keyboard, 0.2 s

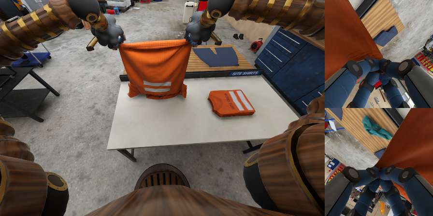R 173 286 688, -6 69 72, -100 0 -9, 3, tips 0 -10 180, 11 3 179, 1 12 180, -11 2 180. L -257 286 651, -7 69 72, -100 0 -9, 2, tips 0 10 180, 9 0 180, -2 -11 178, -12 -4 181. Base. Head -5 55. Camera 845, 0 82 57, 100 0 0

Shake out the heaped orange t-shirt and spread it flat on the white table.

R> r35 w4 i3 x3 L> r35 w4 i3 x2
